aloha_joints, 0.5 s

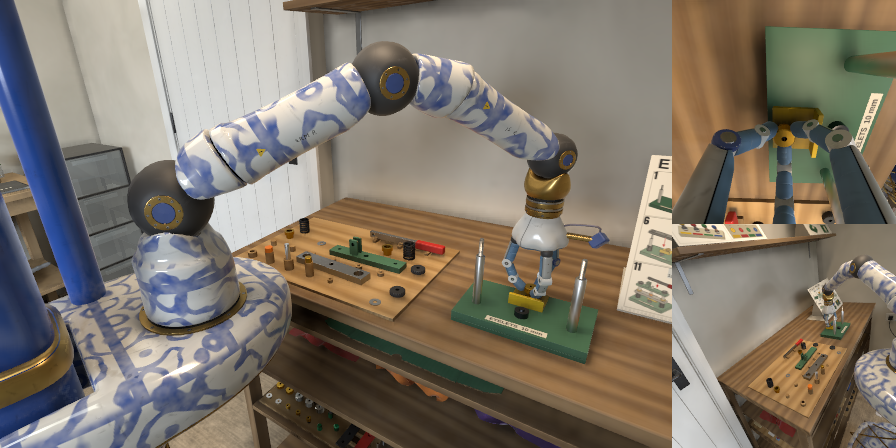R joints 31 59 5 63 -5 58 170, 592 -286 48, 1 0 -100, -96 27 -1, 18, tips 0 -17 147, 15 8 147, -15 9 146. Torso joints 537. Base. Camera -104 -559 464, 59 72 -38, 76 -65 -6
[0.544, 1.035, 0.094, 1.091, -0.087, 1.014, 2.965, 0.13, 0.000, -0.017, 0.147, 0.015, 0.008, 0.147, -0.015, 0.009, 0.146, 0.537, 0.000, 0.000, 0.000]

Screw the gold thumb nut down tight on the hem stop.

[0.542, 1.033, 0.095, 1.093, -0.089, 1.015, 2.960, 0.17, 0.000, -0.020, 0.147, 0.018, 0.010, 0.147, -0.018, 0.011, 0.146, 0.537, 0.000, 0.000, 0.000]
